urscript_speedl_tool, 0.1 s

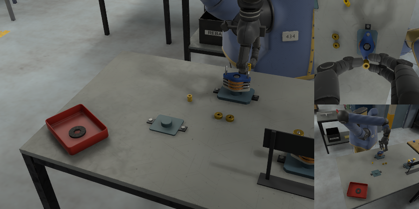R 238 659 1055, 1 100 0, 42 0 91, 10, tips 0 -19 159, 15 13 160, -15 14 161. Base. Camera 773, -5 59 80, 100 8 0

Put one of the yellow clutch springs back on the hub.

speedl(in_tool([-0.003, -0.002, 0.065, 0.00, 0.00, 0.00]), a=5)
rq_move(241)
set_thumb([0.000, 0.000, 0.000])
set_index([0.000, 0.000, 0.000])
set_middle([0.000, 0.000, 0.000])
set_base([0.000, 0.000, 0.00])
